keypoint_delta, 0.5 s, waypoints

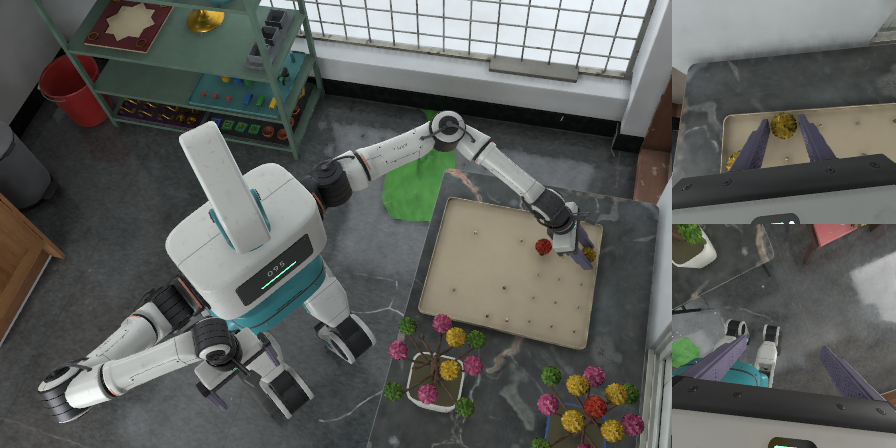R -372 1342 425, 0 100 0, -77 0 -64, 128. L 443 1625 815, 48 87 -12, -23 0 -97, 51. Base. Camera 1671, -12 85 51, 99 14 0

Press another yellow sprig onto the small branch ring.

R500500500 L498481499505501520495501479 B500500500
